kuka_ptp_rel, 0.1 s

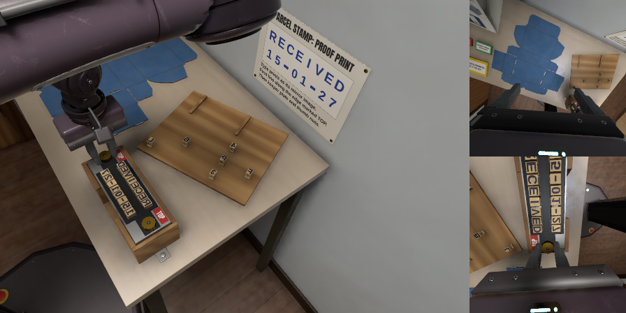R joints 97 21 -122 123 -62 -10 -72, 311 -69 90, 0 0 -100, -99 17 0, 24. L joints 134 13 -133 72 -77 50 143, 571 154 396, 0 0 -100, 9 -100 0, 110. Torso joints 784. Base. Camera 145 -501 635, 51 34 -79, 64 -76 8

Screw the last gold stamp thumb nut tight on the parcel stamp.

R: PTP_REL {A1 -0.86, A2 0.48, A3 0.79, A4 -0.15, A5 -0.81, A6 -0.36, A7 11.67}
R: GRIP(0.0)
L: PTP_REL {A1 -0.03, A2 0.01, A3 0.02, A4 0.03, A5 0.03, A6 -0.05, A7 0.04}
